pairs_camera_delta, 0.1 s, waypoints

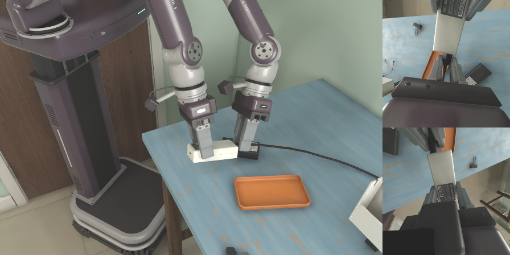R 26 46 719, 19 89 41, 31 34 -89, 47. L 122 39 759, -20 94 27, -32 -32 89, 21. Camera 666, 0 -75 -66

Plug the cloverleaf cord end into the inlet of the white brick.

R: position x=+1 y=-2 z=-1 rotation rx=+0.1 ry=+0.1 rz=-0.2 grip=-10 | L: position x=+1 y=+0 z=+0 rotation rx=+0.0 ry=-0.1 rz=+0.2 grip=-21
